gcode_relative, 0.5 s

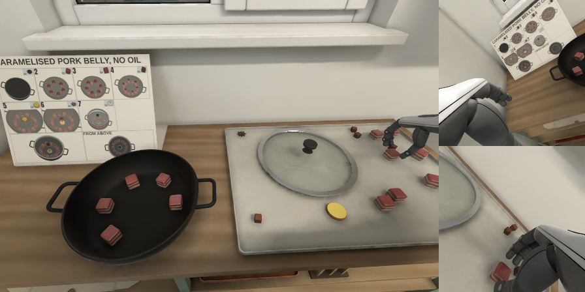R 385 -693 44, 0 0 -100, 96 -28 0, 39, tips 15 20 124, 21 74 125, 4 74 126. L 410 330 264, 0 0 -100, -100 0 0, 96, tips 15 12 123, 21 -106 124, 4 -106 125. Base. Head -26 42. Camera 218 -36 437, 67 -32 -66, -43 -90 0

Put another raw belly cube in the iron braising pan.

T1 G91 G1 X0.5 Y0.0 Z-16.4 A0.0 B0.0 C0.0 S21.7
T1 M100 (thumb) 0.0 8.2 0.0
T1 M100 (index) 0.0 -8.9 0.0
T1 M100 (middle) 0.0 -10.3 0.1
